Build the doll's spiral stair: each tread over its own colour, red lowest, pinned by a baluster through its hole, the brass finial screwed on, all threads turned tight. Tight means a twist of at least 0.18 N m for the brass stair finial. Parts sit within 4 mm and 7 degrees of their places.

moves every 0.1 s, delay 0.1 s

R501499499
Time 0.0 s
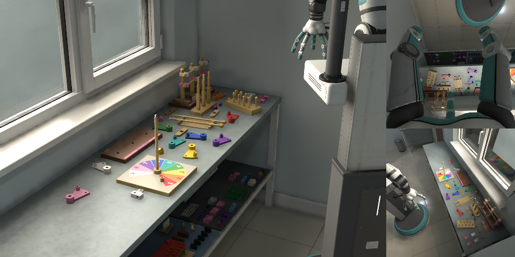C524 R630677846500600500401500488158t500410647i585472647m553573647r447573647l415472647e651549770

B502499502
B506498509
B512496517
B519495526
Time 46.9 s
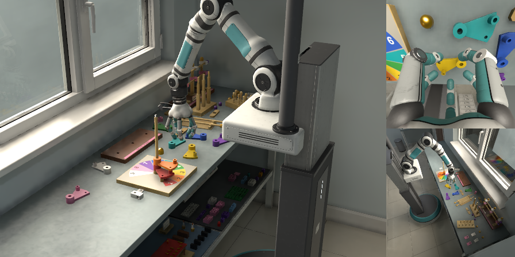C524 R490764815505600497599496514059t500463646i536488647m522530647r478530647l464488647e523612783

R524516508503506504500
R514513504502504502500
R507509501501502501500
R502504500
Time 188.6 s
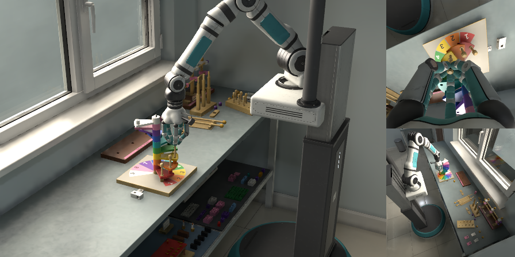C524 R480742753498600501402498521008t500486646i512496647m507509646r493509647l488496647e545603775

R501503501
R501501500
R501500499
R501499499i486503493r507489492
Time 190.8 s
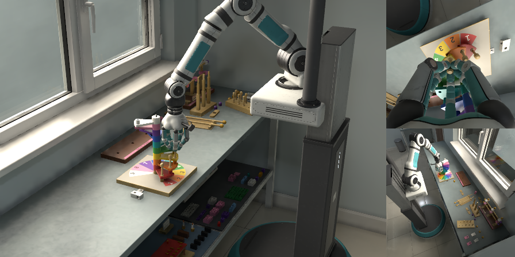C524 R480747753498600501402498521012t500485647i513496648m508510647r492511647l486496648e542606774

R501498500t500499499r499501499l499500499
R502492500t500495500i505498500m503505500r496504500l495498500
R503484501t500491500i510496499m505508500r494507500l490496499
R509478507500499500500t500489500i511496499m506510500r493509500l489496499
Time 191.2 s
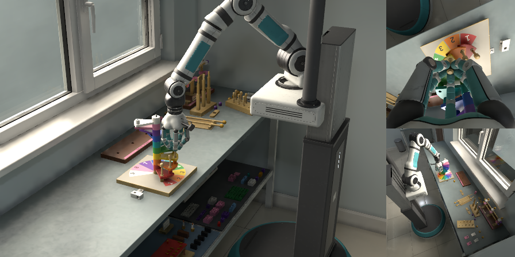C524 R480745753498600501402498521018t500482646i516495647m510513646r490513646l484495647e544604774

R516478515500497500500t500491501i509497500m506508501r494508501l491497500
R522482529500497500500t500496500r496505500
R525488542500497500500t500499500r498503500
R526493548500497499500i501500500l499500500
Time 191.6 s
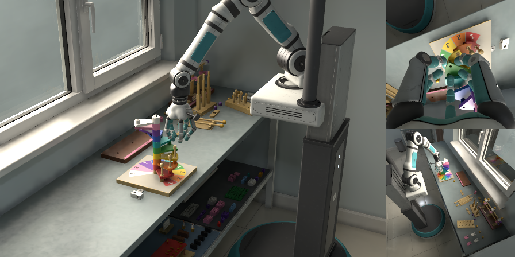C524 R487737762498600501401498517038t500472646i526491647m516521647r484521646l474491647e553596781

R526496549500497499500m500501500
R525498550501496500500
R524499550501496500500
R524499550501496500500
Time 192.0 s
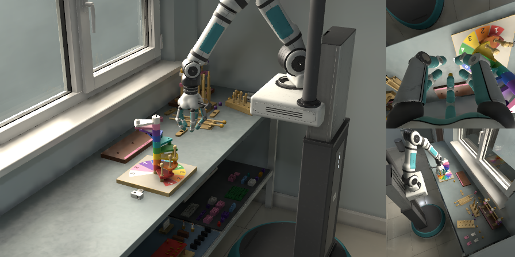C524 R498736784498600501401498511040t500472646i526491647m516522647r484522646l474491647e560591791

R524500550500496500500
R524500550500496499500
R524501550501497499500
R524501550501497500500
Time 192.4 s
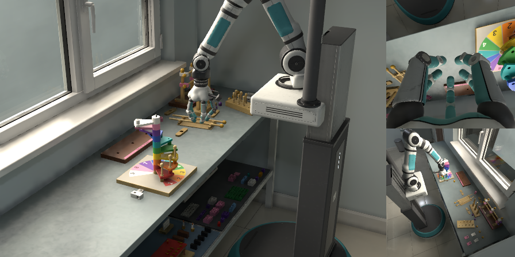C524 R508736806499600500400499506040t500472646i526491647m516522647r484522646l473491647e565588800

R523502550501496500500
R523502551501496500500
R523502551501496500500
R523502551501496500500
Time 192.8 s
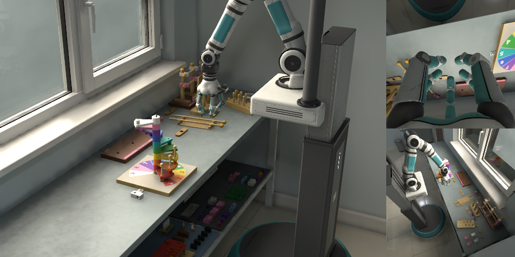C524 R518737828498600500400498500040t500472646i526491647m516522647r484522646l473491647e568588809

R523503551501496499500
R522503551501496499500
R522504551501495499500
R522504551500494500500
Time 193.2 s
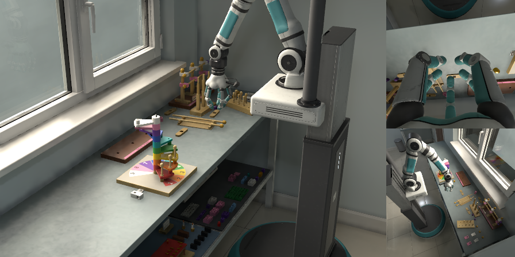C524 R528739850499600500400499493040t500472646i526491647m516522647r484522646l473491647e570589819

R522504552500494500500
R522504552501494499500
R522505551501494499500
R522505550501493500500
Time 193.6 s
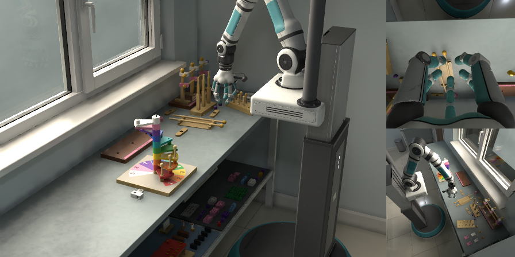C524 R537741872499600500401499484040t500472646i526491647m516522647r484522646l473491647e573593831

R522505551501493500500
R522505551501493500500
R522506550501493499500
R522507549501493499500
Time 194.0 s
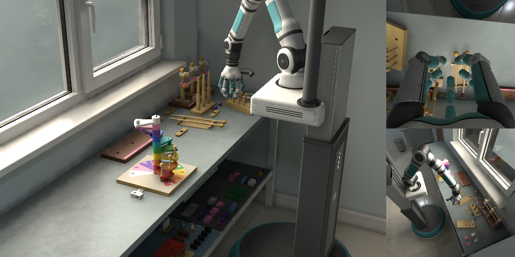C524 R547744894499600500404499474040t500472646i526491647m516522647r484522646l473491647e576599843

R522508549500493500500
R522508550500493500500
R521509549501493500500
R520511546501494500500
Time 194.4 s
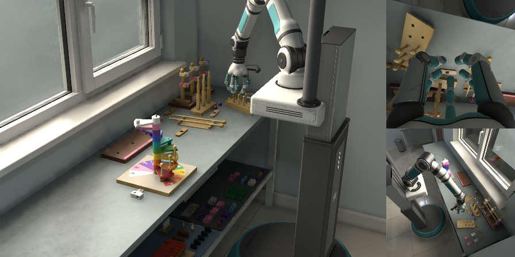C524 R556748916499600499407499463040t500472646i526491647m516522647r484522646l473491647e580609856

R519512541501495500500
R515512534501496500500
R511512525501497500500
R507511514501498499500
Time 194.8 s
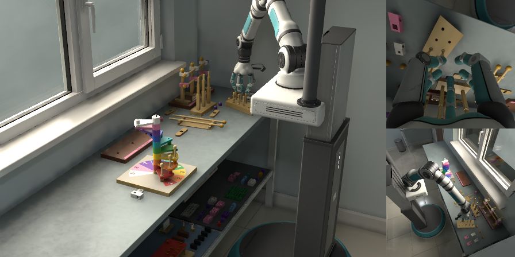C524 R563753934499600499410499456040t500472646i526491647m516522647r484522646l473491647e583619865

R503508506
R501503501501499500500
hold
hold
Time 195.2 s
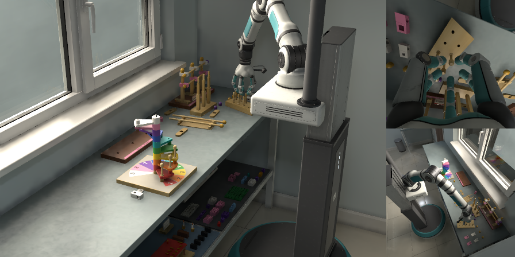C524 R564757937500600500411500455040t500472646i526491647m516522647r484522646l473491647e583622867

hold
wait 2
R499499497
hold
hold
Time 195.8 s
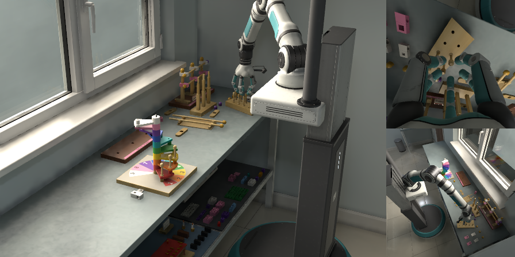C524 R564757936500600500411500455040t500472646i526492647m516522647r484522646l473491647e582621867

hold
R501502498t500503500i496501500m498497500r502498500l503501500
R501507498t500504500i495502500m497495500r503496500l505502500
R501512498500501500500t500504500i495502500m497495500
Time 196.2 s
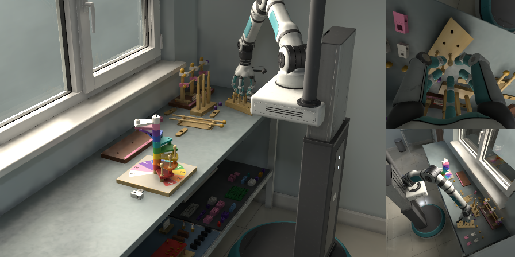C524 R564758936500600500411500455035t500474646i524492647m515520647r485521646l476492647e582622867

R500514499t500504501i495502500m496495500r503496500l505502500
R500512499t500504501i494502500m496495500r503496500l505502500
R501508498t500505500i494502500m496495500r503496500l505502500
R501503498t500506500i494502500m496495500r503496500l505502500
